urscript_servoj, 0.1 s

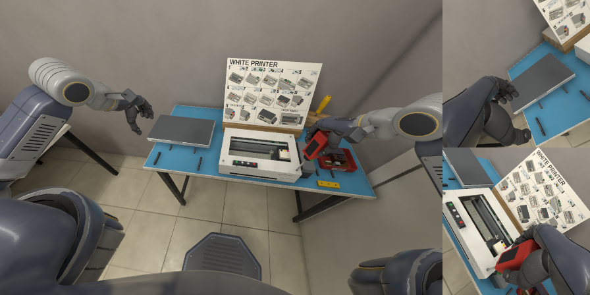R joints 72 75 -64 114 80 -84 9, 440 -249 1053, -2 -1 -100, 89 46 -2, 37, tips 17 18 125, 21 71 126, 4 71 126, -13 70 122, -28 65 109. L joints 81 81 -64 114 74 -85 28, 439 331 1073, 0 0 -100, -100 0 0, 65, tips 15 -7 124, 21 -86 126, 3 -87 125, -12 -87 122, -27 -88 109. Torso joints 578. Base. Camera 106 11 1431, 60 9 -80, 15 -99 0
servoj([1.2482, 1.3126, -1.1153, 1.9932, 1.3885, -1.4663, 0.1653]) # right
rq_move(156) # right
set_thumb([0.017, 0.018, 0.125]) # right
set_index([0.021, 0.071, 0.126]) # right
set_middle([0.004, 0.071, 0.126]) # right
set_ring([-0.013, 0.070, 0.122]) # right
set_little([-0.028, 0.065, 0.109]) # right
servoj([1.4142, 1.4212, -1.1161, 1.9983, 1.2943, -1.4843, 0.4902]) # left
rq_move(83) # left
set_thumb([0.015, -0.007, 0.124]) # left
set_index([0.021, -0.086, 0.126]) # left
set_middle([0.003, -0.087, 0.125]) # left
set_ring([-0.012, -0.087, 0.122]) # left
set_little([-0.027, -0.088, 0.109]) # left
set_torso([0.578])
set_base([0.000, 0.000, 0.0000])

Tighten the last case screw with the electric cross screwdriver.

servoj([1.2429, 1.3278, -1.0957, 1.9908, 1.4042, -1.4777, 0.1729]) # right
rq_move(195) # right
set_thumb([0.017, 0.037, 0.121]) # right
set_index([0.021, 0.062, 0.124]) # right
set_middle([0.004, 0.066, 0.124]) # right
set_ring([-0.013, 0.070, 0.121]) # right
servoj([1.4165, 1.4203, -1.1155, 2.0000, 1.2948, -1.4842, 0.4893]) # left
rq_move(82) # left
set_middle([0.004, -0.088, 0.125]) # left
set_ring([-0.012, -0.086, 0.122]) # left
set_little([-0.028, -0.089, 0.109]) # left
